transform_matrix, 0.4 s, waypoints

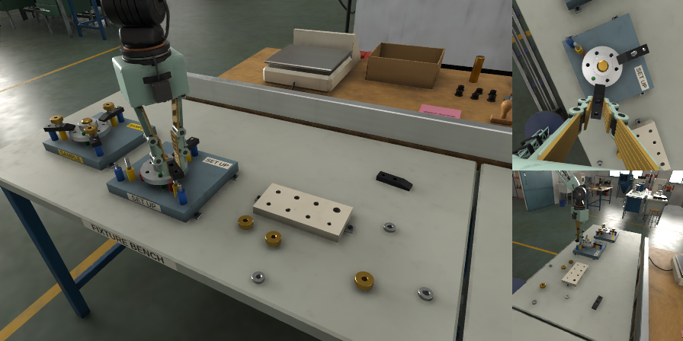R 759 317 135, 0 0 -100, 87 -49 0, 25. Base. Camera 287 -204 579, 69 43 -58, 50 -86 -5
matrix: 0.490 0.872 0.000 0.759 0.872 -0.490 -0.002 0.317 -0.002 0.000 -1.000 0.135; gripper: 0.025
base: 0.000 0.000 0.000

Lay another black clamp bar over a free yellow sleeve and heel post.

matrix: 0.491 0.871 -0.002 0.759 0.871 -0.491 0.005 0.316 0.003 -0.004 -1.000 0.133; gripper: 0.015
